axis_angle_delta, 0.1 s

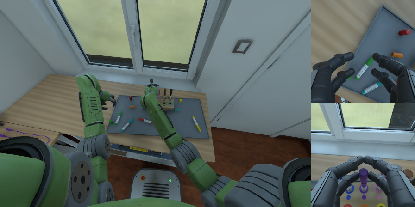R 680 68 173, 89 1 -46, 1 -100 1, 0, tips 19 -5 146, 18 8 146, -18 16 146, -18 -15 146. L 524 360 139, 21 0 -98, 49 -87 11, 35, tips 18 25 147, 18 -25 147, -18 -25 147, -18 25 147. Base. Camera 107 7 734, 60 4 -80, 7 -100 0

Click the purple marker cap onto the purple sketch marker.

right position: -0.2 0.0 -1.0; rotation: 0.04 -1.00 0.00 8.8; thumb: 0.0 0.3 -0.1; index: 0.0 -0.4 -0.2; middle: 0.0 -0.4 -0.2; ring: 0.0 0.4 -0.1
left position: 0.0 0.0 0.0; gripper: 3.5; thumb: 0.0 0.0 0.0; index: 0.0 0.0 0.0; middle: 0.0 -0.1 0.0; ring: 0.0 0.0 0.0
base: 0.0 0.0 0.0
